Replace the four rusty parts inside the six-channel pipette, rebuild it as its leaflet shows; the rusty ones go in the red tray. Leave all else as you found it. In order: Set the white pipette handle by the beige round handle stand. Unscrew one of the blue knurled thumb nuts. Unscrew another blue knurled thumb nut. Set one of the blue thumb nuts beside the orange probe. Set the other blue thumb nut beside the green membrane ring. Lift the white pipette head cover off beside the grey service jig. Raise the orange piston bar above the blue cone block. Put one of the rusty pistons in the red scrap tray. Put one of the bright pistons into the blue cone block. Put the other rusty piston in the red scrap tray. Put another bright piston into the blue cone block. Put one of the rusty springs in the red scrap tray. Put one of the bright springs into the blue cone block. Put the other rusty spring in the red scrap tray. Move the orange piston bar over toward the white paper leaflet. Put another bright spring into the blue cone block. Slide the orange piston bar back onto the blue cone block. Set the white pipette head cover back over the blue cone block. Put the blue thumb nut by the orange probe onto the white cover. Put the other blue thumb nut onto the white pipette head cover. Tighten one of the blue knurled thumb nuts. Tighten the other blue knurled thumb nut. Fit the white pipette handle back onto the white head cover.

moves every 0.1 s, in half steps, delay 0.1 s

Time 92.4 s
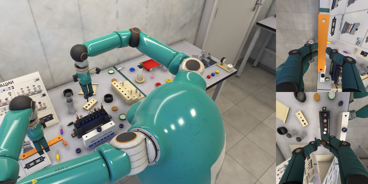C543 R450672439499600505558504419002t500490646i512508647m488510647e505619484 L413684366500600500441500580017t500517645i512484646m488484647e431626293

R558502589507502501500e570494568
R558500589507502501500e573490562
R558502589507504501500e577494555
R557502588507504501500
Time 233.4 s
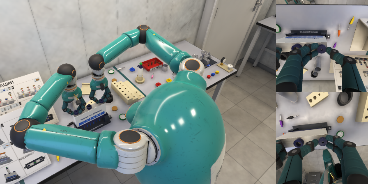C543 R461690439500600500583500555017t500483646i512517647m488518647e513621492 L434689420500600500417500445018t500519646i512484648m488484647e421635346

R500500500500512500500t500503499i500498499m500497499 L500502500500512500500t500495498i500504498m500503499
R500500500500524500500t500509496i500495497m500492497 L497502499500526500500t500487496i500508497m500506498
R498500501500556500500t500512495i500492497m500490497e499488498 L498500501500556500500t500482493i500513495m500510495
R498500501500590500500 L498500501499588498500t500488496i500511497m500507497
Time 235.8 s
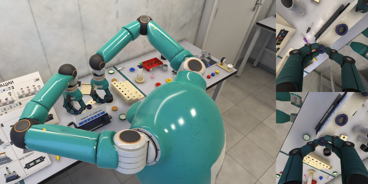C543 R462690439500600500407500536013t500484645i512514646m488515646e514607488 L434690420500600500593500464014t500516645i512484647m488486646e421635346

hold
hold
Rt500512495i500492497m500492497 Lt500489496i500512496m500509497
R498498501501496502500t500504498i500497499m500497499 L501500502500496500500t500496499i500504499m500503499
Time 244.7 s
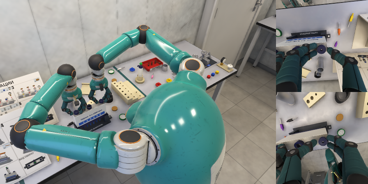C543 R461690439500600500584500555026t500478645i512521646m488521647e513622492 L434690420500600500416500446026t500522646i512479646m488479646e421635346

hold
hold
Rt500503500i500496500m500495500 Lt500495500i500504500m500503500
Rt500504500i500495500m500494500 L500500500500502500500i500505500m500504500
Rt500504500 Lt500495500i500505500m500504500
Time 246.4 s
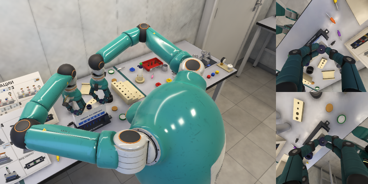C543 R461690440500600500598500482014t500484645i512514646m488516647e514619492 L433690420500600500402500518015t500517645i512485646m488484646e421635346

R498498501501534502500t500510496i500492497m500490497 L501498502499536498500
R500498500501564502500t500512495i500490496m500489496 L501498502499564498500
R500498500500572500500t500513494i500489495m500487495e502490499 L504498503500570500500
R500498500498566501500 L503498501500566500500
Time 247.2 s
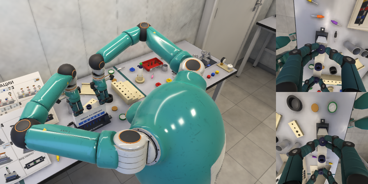C543 R461690440500600500560500420013t500485645i512514646m488516646e514618492 L434690420500600499440500580015t500517645i512484646m488484646e421635347

hold
hold
R500498500501518502500e499490498 L503498501500518500500
R500498500501536502500 L503498501500536500500
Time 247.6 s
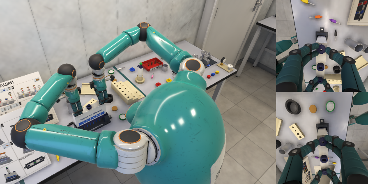C543 R461690440500600500557500418013t500485645i512514646m488516646e514617492 L434690420500600500443500582015t500517645i512484646m488484646e421636347

R500498500500548500500 L503498501500548500500
R498498501500552500500 L503498501500552500500
R498498501500536500500 L501498502499534498500
hold
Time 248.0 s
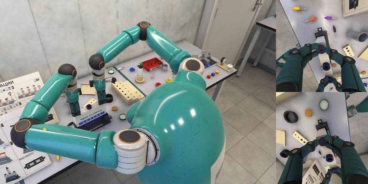C543 R461690440500600500525500403013t500484645i512514646m488516646e514616492 L434690421500600500475500597015t500516645i512484646m488484646e421636347

L502498499500502500500
hold
hold
R500500500500518500500 L503500501500518500500
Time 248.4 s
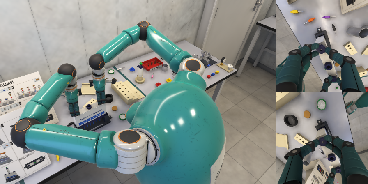C543 R461690440500600500524500403013t500484645i512514646m488516646e514616492 L434690420500600500476500597015t500516645i512484646m488484646e421636347

R500500500500536500500e501490497 L503500501500536500500
R500498500500548500500 L503498501499548498500
R500498500501552502500 L502498499499552498500
R498498501501536502500 L502500499500534500500
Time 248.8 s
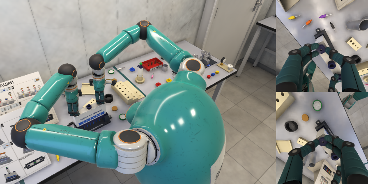C543 R462690440500600500492500400013t500484645i512514646m488516646e514615491 L434690420500600499509501600015t500516645i512483646m488484646e421636347

R498498501500514500500 L503498501500512500500
Li500514495
hold
R500498500500502500500
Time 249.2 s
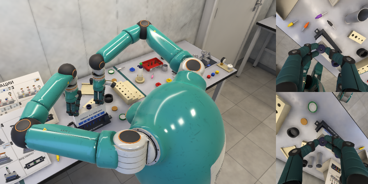C543 R462690440500600500486500401013t500484645i512514646m488516646e514615491 L434690421500600499514501599015t500516645i512483646m488485646e421636347

R500498500500518500500
R500498500500536500500
R500498500500548500500
R500498500500552500500e500488496
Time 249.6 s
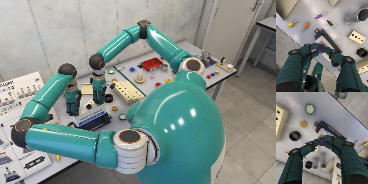C543 R462690440501600500459500409013t500484645i512514646m488516646e514614491 L434690421500600499514501599015t500516645i512483646m488485646e421636347

R500500500501534502500
hold
R500498500500502500500
R498498501
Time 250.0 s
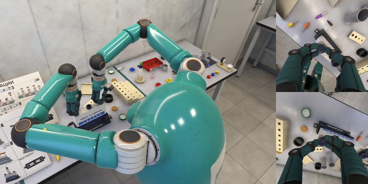C543 R462690440500600500450500413013t500484645i512513646m488516646e514613491 L434690421500600499514501599015t500516645i512483646m488485646e421636347

R498498501500502500500
R500500500500514500500
R500498500500532500500
R500498500500546500500
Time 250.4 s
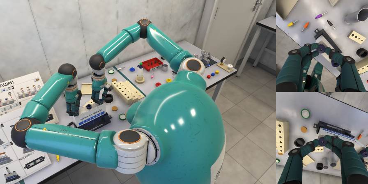C543 R462690440500600500440500420013t500484645i512513646m488516646e514613491 L434690421500600499514501599015t500516645i512483646m488485646e421636347

R499498498500554500500
R499498498500540500500
hold
Rt500515494i500492497m500489496
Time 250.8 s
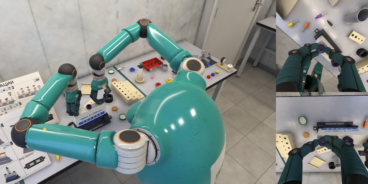C543 R462690440500600500421500438013t500484645i512513646m488516646e514612490 L434690421500600499514501599015t500516645i512483646m488485646e421636347

hold
R500500500500502500500
R500500500500516500500e501492497
R500498500500532500500
R500498500500546500500
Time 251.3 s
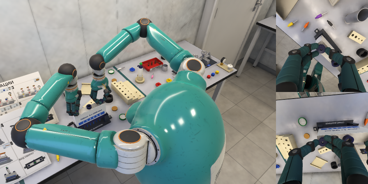C543 R462690440500600500415500447013t500484645i512513646m488516647e514611490 L434690421500600500514501599015t500516645i512483646m488485646e421636347

R498500501500556500500
R498500501500540500500
R498498501500518500500
hold
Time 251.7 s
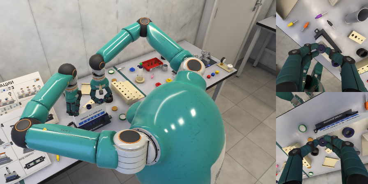C543 R462690439501600500404501472013t500484645i512512646m488517647e514610489 L434690421500600499514501599015t500516645i512483646m488485646e421636347

hold
R500498500501518502500
R500498500501536502500e501488497
R500498500500548500500t500515494m500484495 Le498494496
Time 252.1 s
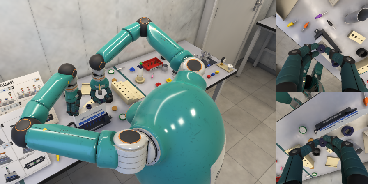C543 R462690439500600500401500486012t500485645i512510645m488518647e514609489 L434690421500600500514500599015t500516645i512483646m488485646e421636347

R498498501500552500500 Lt500486494i500515494m500509497
R499498503500536500500m500482494
Ri500498499m500481493 L501500497
R502500504
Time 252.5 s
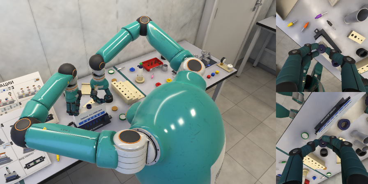C543 R462690439500600500401500511011t500485645i512508644m488519648e514608488 L434690421500600500514500599014t500517645i512484646m488486646e421635347

hold
L501500497500504500500
L501500497500518500500
L501500497500534500500
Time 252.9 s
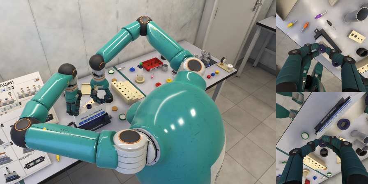C543 R462690439500600500401500510011t500485645i512508644m488519648e514608489 L434690421500600500520500598014t500517645i512484646m488486646e421635347

L501500497500548500500
L501500497499552498500
Rt500515493i500499500m500480492 L501500497499536498500
Lt500485494m500506498
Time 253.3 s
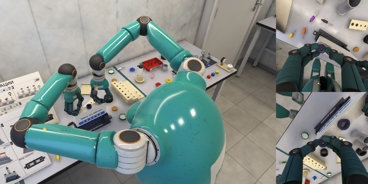C543 R462690439500600500401500510011t500485645i512508645m488519648e514608489 L434690421500600500550500587014t500517645i512484646m488487645e421635347

hold
hold
L501500497498518501500
L501500497498536501500
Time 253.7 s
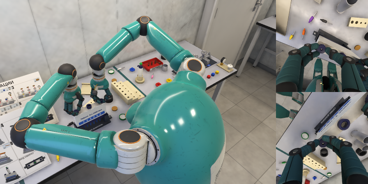C543 R462690439500600500401500510011t500485644i512508645m488519648e514608489 L434690421500600500555500584014t500516645i512484646m488487645e421635347

L501500497500550500500
L501500497500554500500
Ri500501500 L501500497500536500500
hold
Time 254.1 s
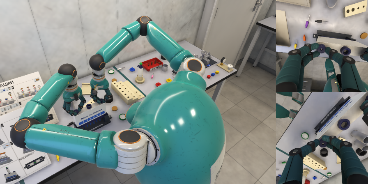C543 R462690439500600500401500510011t500485644i512508645m488519648e514608489 L434690421500600501579500562013t500516645i512483646m488488645e421635347

hold
hold
Rt500508497m500489497 Lt500493497i500508497m500503499
R500500504500500500500t500499500m500499500 Lt500501500i500501500m500501500
Rt500498500i500502500m500501500 Lt500502500i500499500m500498500
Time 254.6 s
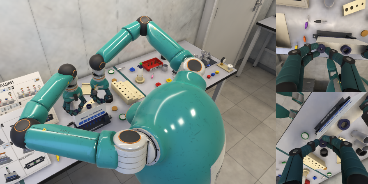C543 R462690439500600500401500510012t500485645i512509645m488519648e514608489 L434690421500600501579500561014t500516645i512482646m488487645e421635347

R502496504t500497500i500503500m500502500 L501496497t500502500i500498500m500497500
R504482504t500497500i500505500m500503499 L500484496t500503500i500497500m500495500
R507468510t500495500i500511501m500504499 L498470492t500503500i500497500
R514462524500494500500i500512501m500502499 L496462479t500503500m500496500
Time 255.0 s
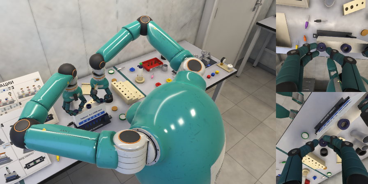C543 R462686440499600500401499511020t500481645i512514645m488523647e516606489 L434686419500600500579500561022t500520645i512479647m488483646e420633346

R525462541499488498500i500508501m500499499 L492464462i500500499m500496501
R538472562499480498500t500498501e560486535 L487476439t500502500i500501500m500496501
R546486578500474500500 L483492421i500501500
R550494587502468499500 L481502409499500498500i500499500
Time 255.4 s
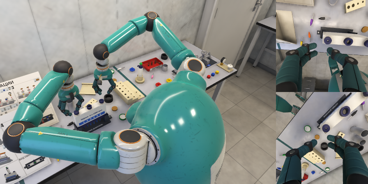C543 R468680451500600500400500499027t500478645i512521646m488523647e529604497 L432681409499600501579500561026t500522645i512479646m488480646e420630333

R553498592502464499500 L480510403i500499500m500499500
R552496595500462500500 L480508407
R555496596502458499500e589506529 L484508414
R556496593502456499500e587504521 L486506427
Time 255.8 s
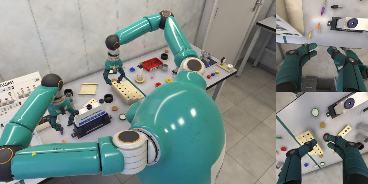C543 R480679471500600500404499472028t500477646i512522646m488523647e548607506 L428682389500600500579500561028t500523645i512478646m488479646e423629311

R553496592500454500500e584508516 L486506437
R552496595500454500500 L489504452
R554498594502454499500 L492504466
R554496594502456499500 L495500482
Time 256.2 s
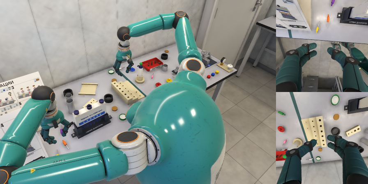C543 R493678494499600500422499438028t500477646i512522646m488523647e567609508 L425684375500600500579500561028t500523645i512478646m488478646e427627300

R554496594502458499500
R554496594502460499500
R551496593502462499500
R549498589502466499500
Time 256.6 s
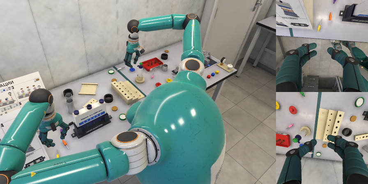C543 R504678513500600500441500419028t500477646i512522646m488523647e579611508 L425684375500600500579500561028t500523645i512478646m488478646e427627300

R548500581500472500500e531500495
R539510568500478500500e520500495
R529520553502484499500
R519530533502492499500
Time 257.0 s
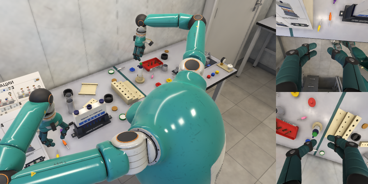C543 R513679529500600499458499409028t500477646i512522646m488523647e584612507 L425683375500600500579500561028t500523645i512478646m488478646e427627300

R507530514
R502518504 L500500500
R500506500
hold
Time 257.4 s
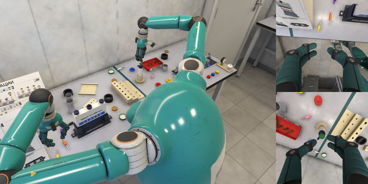C543 R515684533500600500460500409028t500477646i512522646m488523647e584613507 L425684375500600500579500561028t500523645i512478646m488478646e427627300

hold
hold
R501516502t500491500i500509500m500508500
R500532504t500488500i500512500m500511500
R500546504m500510500
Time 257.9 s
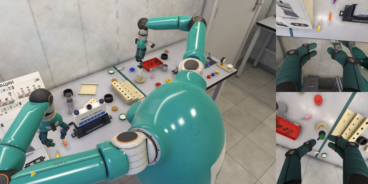C543 R515687533500600500460500409040t500470646i512528646m488528647e584614508 L425684375500600500579500561028t500523645i512478646m488478646e427627300

R501554502i500506500
R500560500
R500562500
R500556500
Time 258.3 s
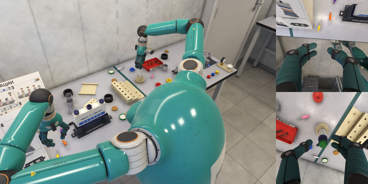C543 R515700533500600500460500408051t500465646i512533646m488534647e582617509 L425684375500600500579500561028t500523645i512478646m488478646e427627300

R500548500
R498536501e490504503
R501524502
R500512500
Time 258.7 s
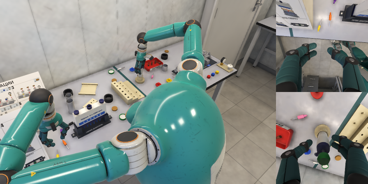C543 R515709533500600500460500409051t500465646i512534646m488534647e579619510 L425684375500600500579500561028t500523645i512478646m488478646e427627300

R500504500
hold
hold
Rt500505500i500496500m500496500
Ri500495500m500495500
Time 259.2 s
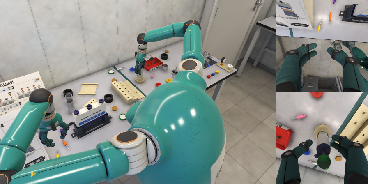C543 R515709533500600500460500409050t500466646i512533646m488533647e579619510 L425684375500600500579500561028t500523645i512478646m488478646e427627300

Rt500505500m500495500
Rt500506500i500495500m500495500
Rt500506500i500495500m500495500
Rt500506500m500495500
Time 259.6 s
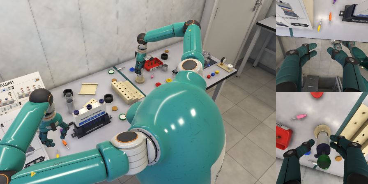C543 R515709533500600500460500409036t500473646i512527646m488527647e579619510 L425684375500600500579500561028t500523645i512478646m488478646e427627300

Rt500506500i500496500m500495500
Rt500506500i500496500m500495500
Rt500506500i500496500m500495500
Rt500501500i500496500m500495500
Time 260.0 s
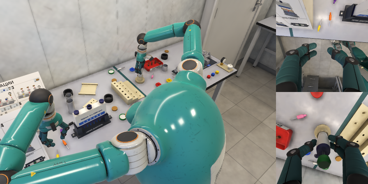C543 R515709533500600500460500409026t500479646i512523647m488522647e579619510 L425684375500600500579500561028t500523645i512478646m488478646e427627300

Rt500508497i500495499m500495498
Rt500522490i500485495m500485494
Rt500533481i500476490m500476489
Rt500534480i500473488m500473488
Ri500472488m500473488
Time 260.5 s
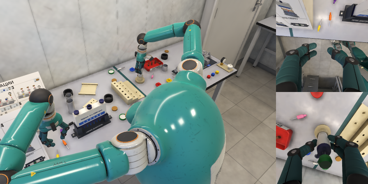C543 R515709533500600500460500409022t500482644i512522646m488520646e579619510 L425684375500600500579500561028t500523645i512478646m488478646e427627300

hold
hold
R500484500t500532482
R500466500
R499448498
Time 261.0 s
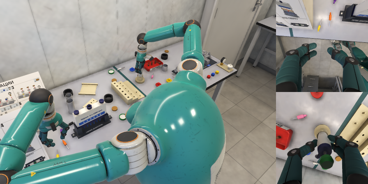C543 R515707533500600500460500409021t500483644i512522646m488520646e580618510 L425684375500600500579500561028t500523645i512478646m488478646e427627300

R496438493
R487430478500498500500
R474430462
R459444440
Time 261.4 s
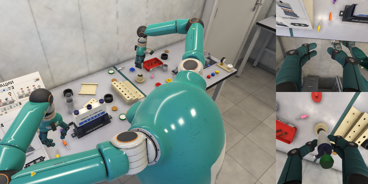C543 R513693530500600500460500408021t500483644i512522646m488520646e582614508 L425684375500600500579500561028t500523645i512478646m488478646e427627300

R448462423
R443470417499498498500e457486504
R443470417e452482502
R444468416500498500500e449484501
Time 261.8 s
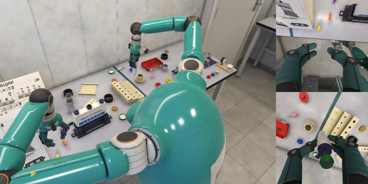C543 R500683511500600500461501408021t500483644i512522646m488520646e574612509 L425684375500600500579500561028t500523645i512478646m488478646e427627300

R444470416498498501500e448484499
R444472416498498501500
R443468417500496500500i500471487m500472488
R444470416
